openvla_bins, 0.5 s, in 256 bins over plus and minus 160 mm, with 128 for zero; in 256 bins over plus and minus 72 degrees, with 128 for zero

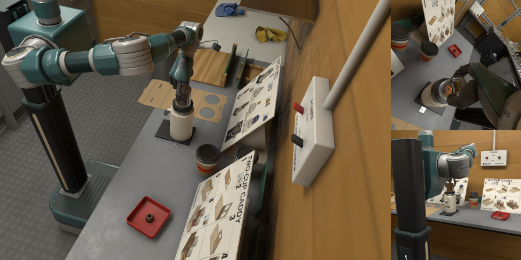R -44 -140 1079, -9 69 72, -24 68 -69, 50, tips 15 14 124, 25 79 126, 7 80 126, -10 42 57, -22 41 51. Base. Camera 912, 8 -69 -72

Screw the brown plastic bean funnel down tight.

128 128 128 119 201 203 94 128 128 128 128 128 128 128 128 128 128 129 127 128 128 128 128 128 128
